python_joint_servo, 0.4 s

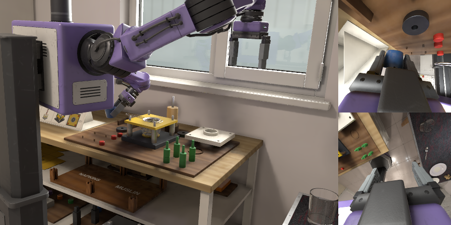R joints 161 65 35 99 -21 -124 66, 450 -400 419, 0 0 -100, 0 -100 0, 94. L joints 79 37 76 62 -34 -142 55, 480 352 99, -60 31 -74, -45 -89 -1, 54. Torso joints 821. Base. Camera -449 -992 515, 68 69 -24, 72 -69 4
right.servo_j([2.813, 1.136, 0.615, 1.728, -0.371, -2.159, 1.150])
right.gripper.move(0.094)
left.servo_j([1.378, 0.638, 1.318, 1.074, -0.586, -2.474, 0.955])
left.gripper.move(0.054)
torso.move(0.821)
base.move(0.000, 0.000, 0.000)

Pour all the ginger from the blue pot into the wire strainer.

right.servo_j([2.814, 1.137, 0.615, 1.727, -0.370, -2.160, 1.149])
left.servo_j([1.232, 0.575, 1.302, 0.930, -0.801, -2.404, 0.711])
left.gripper.move(0.044)
